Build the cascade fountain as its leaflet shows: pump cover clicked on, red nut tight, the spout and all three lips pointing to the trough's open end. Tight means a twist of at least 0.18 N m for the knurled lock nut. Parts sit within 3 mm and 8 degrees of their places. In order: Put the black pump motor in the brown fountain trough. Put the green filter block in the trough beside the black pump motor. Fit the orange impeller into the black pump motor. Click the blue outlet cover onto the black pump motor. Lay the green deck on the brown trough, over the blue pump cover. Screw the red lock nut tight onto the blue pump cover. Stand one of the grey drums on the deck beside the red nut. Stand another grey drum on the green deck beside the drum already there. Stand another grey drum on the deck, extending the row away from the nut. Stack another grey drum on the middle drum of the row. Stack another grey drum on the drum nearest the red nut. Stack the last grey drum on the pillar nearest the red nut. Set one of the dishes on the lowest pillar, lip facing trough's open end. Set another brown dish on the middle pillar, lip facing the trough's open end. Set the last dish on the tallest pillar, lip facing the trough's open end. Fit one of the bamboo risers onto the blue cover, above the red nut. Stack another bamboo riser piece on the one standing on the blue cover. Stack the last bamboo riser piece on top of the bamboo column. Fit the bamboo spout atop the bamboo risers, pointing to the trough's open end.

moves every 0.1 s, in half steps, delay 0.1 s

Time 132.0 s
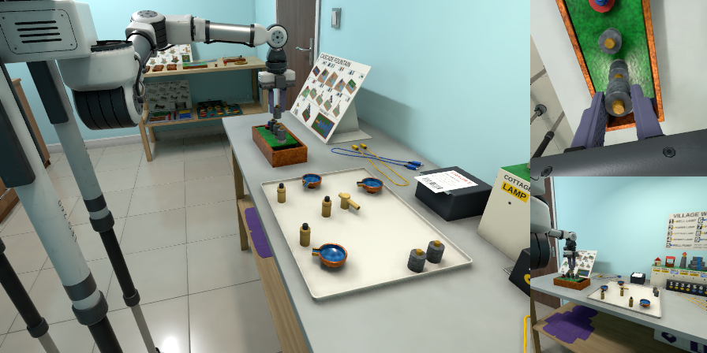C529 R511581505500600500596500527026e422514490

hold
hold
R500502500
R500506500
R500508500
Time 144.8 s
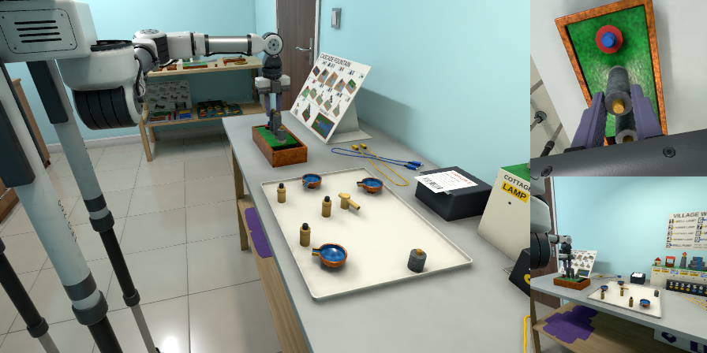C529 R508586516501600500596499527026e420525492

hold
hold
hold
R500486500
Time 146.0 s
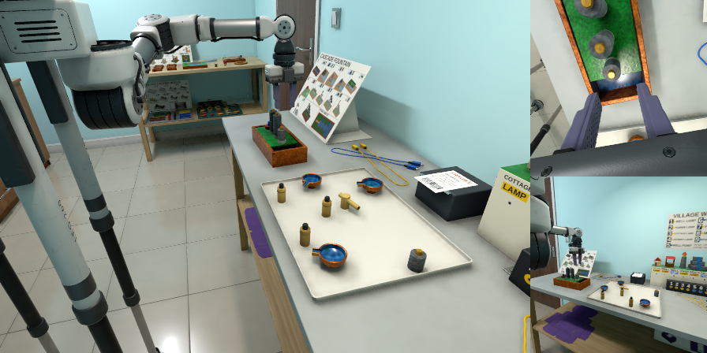C529 R519574488500600500596499527039e428515490

R553522376e564502495
R551520377e570504492
R551520377e581506487
R551520377
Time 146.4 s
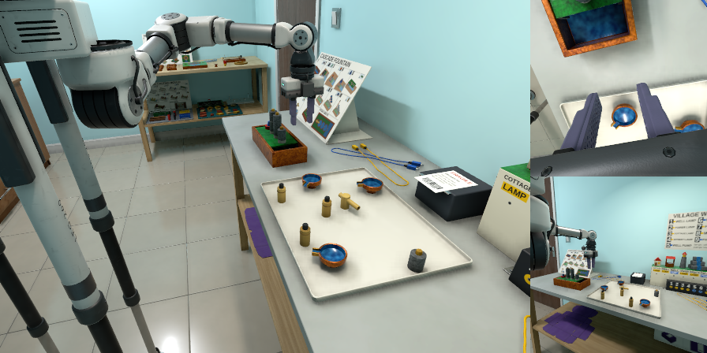C529 R529578464500600500596500527039e439515489

R551522377
R552522379500500500500
R552520379
R554520378
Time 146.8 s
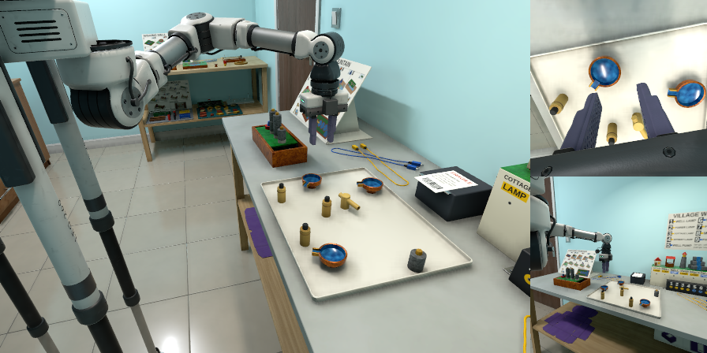C529 R540583435500600500596500527039e463516481

R553520376
R551520377
R551522377e594520432
R551522377e590522425
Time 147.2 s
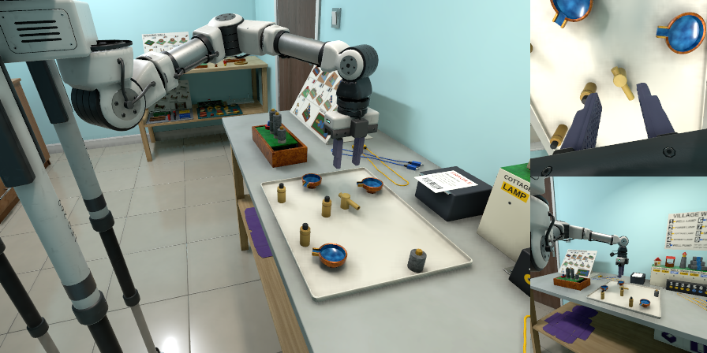C529 R550587411500600500596500527039e478517472

R551522377e583522419
R552520379
R551520377
R550520380
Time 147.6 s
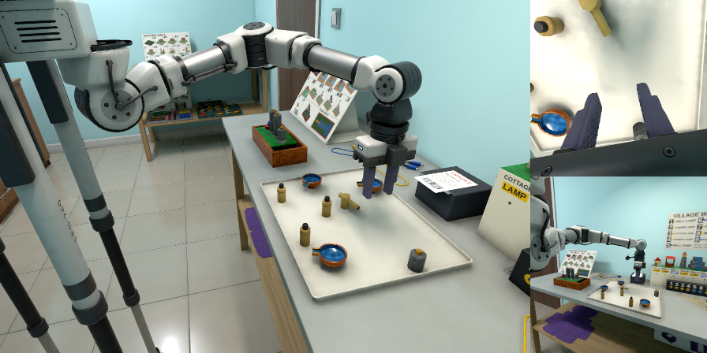C529 R561592382500600500596500527039e500523448

R547522388
R542524404
R532528429
R520524455
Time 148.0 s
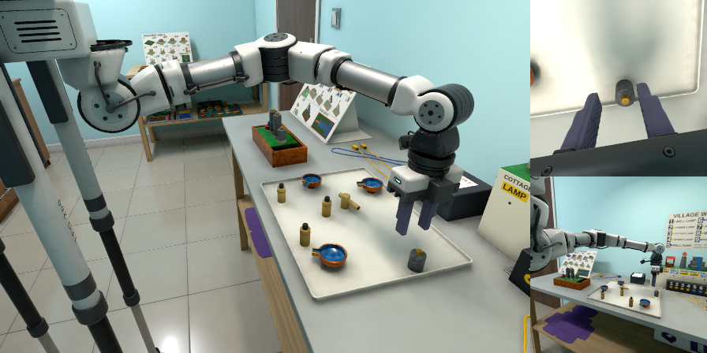C529 R569597362499600500596501527039e508526432

R508514480
hold
hold
hold
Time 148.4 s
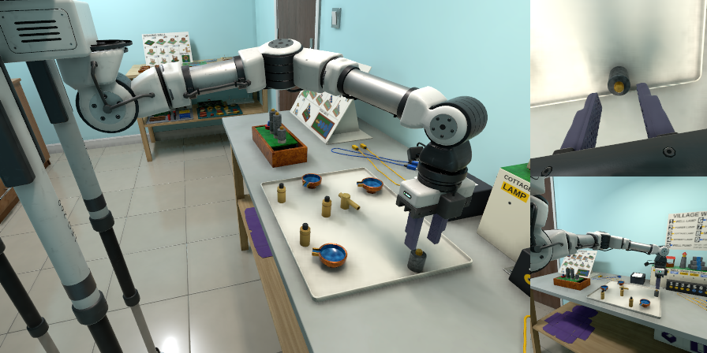C529 R570599358500600500596500527039e511529426

R503514501
R503532501
R501542502
R500540500
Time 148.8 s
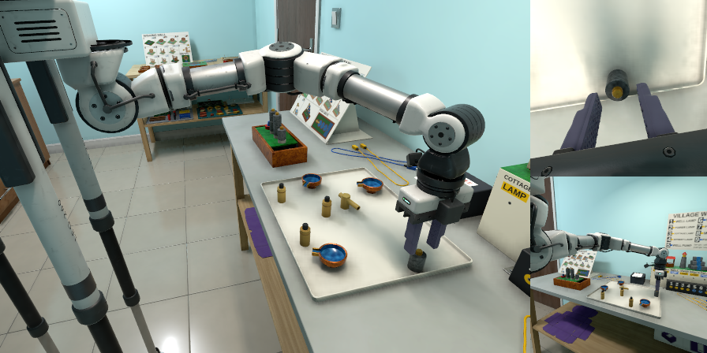C529 R571604358500600500596500527039e511531426

R500530500
R500522500
hold
hold
